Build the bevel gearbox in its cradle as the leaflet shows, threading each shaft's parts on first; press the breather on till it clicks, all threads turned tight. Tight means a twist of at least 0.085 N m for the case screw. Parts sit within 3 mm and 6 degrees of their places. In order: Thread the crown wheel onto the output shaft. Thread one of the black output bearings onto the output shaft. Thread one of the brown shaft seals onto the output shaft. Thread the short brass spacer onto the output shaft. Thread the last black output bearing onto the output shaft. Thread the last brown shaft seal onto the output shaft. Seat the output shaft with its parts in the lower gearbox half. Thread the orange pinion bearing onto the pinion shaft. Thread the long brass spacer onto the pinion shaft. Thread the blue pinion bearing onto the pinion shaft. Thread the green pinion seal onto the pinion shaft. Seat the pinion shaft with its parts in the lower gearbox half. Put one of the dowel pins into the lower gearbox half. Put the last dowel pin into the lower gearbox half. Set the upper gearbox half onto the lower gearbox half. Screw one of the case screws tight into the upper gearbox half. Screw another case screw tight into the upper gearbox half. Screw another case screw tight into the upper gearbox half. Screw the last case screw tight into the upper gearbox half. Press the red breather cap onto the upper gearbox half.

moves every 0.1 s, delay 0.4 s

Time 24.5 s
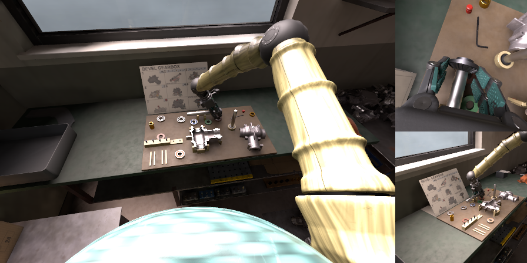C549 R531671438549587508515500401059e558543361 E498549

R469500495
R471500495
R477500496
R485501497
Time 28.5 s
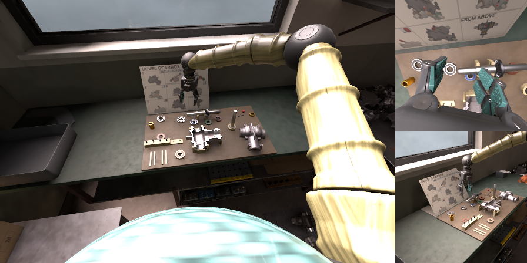C549 R486646439490599506597511481069e576547360 E498549

R469507497511473515500
R471509496512474515500
R472512495514474515500
R473514494516475515500
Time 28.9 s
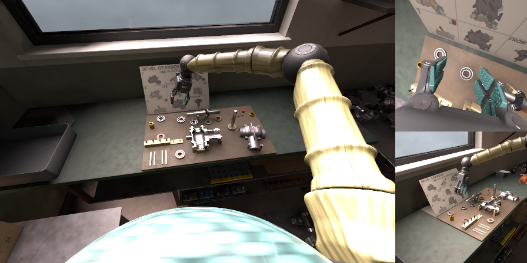C549 R472647438468595505592530526069e580559362 E498549

R476516494517476515500
R478518494518477515500
R479520494520478515500
R480521493521480515500
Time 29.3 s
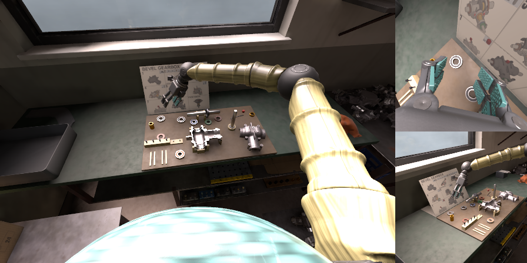C549 R459650437447585504565538566069e582576362 E498549

R482521492521482515500
R486518494518485512500
R489514496513490509500
R493507497507495505500
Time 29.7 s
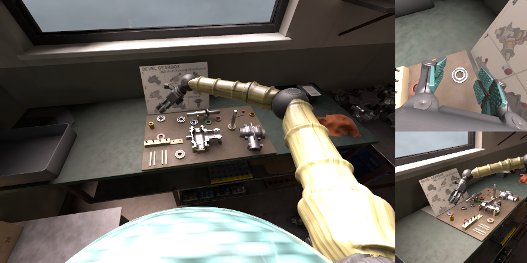C549 R450657435429570503529525592069e584596360 E498549

R498503498
hold
R500501499
hold
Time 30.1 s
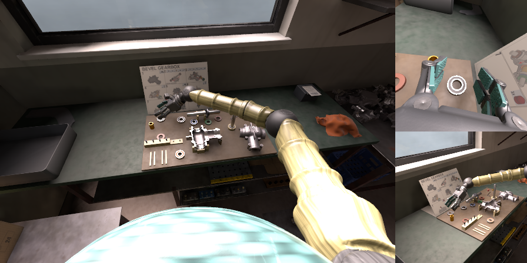C549 R444665433417556502504502600069e583616355 E498549

R498500499
R499503500
R500508501
R501514501
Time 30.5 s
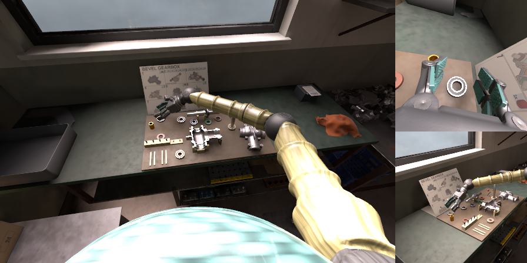C549 R443665432416555502503500600069e583618355 E498549

R501517502
R501516502501500500500
R500511500
R499506500
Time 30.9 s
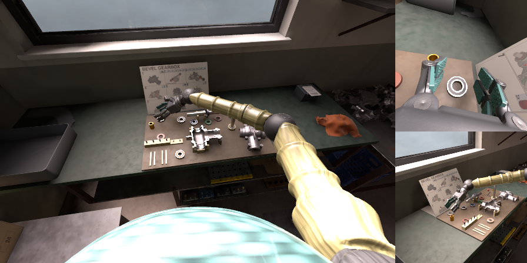C549 R443667432416555502503500600069e582619355 E498549

hold
hold
R500500499500501500470
hold
